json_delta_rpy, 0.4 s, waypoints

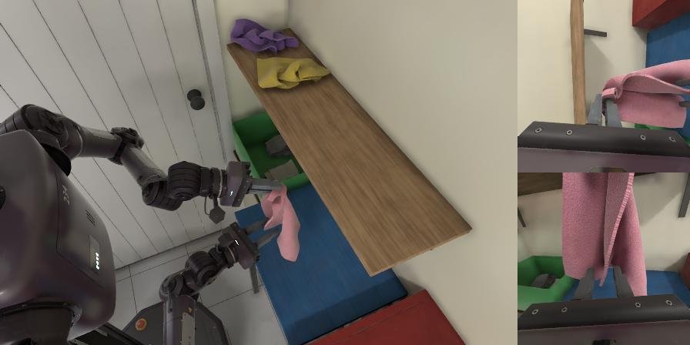R 489 33 1000, 96 24 -12, 24 -97 0, 31. L 509 40 1167, 91 -23 -34, -33 9 -94, 5. Base. Camera 335 -364 1800, 20 58 -79, 93 -38 -5

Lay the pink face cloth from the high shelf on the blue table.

{"right": {"position": {"x": -0.1, "y": 0.2, "z": 0.0}, "rotation": {"roll": 0.0, "pitch": 0.1, "yaw": 0.2}, "grip": 0.00}, "left": {"position": {"x": 0.0, "y": -0.3, "z": 0.1}, "rotation": {"roll": -0.2, "pitch": 0.0, "yaw": -0.2}, "grip": 0.00}, "base": {"forward": 0.1, "left": 0.6, "turn_left": 0.0}}
